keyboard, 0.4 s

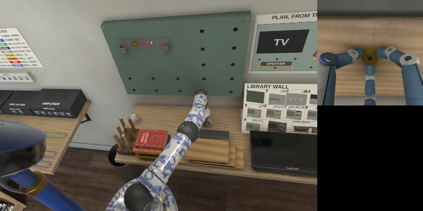R 73 1169 888, 1 100 0, -74 1 67, 25, tips 0 -21 146, 18 11 146, -17 9 147. Base. Camera 1186, -13 73 67, 98 18 0

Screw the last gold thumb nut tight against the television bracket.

> r9 s1 x15 thumb 0 3 -1 index -3 -3 -2 middle 4 -2 -2
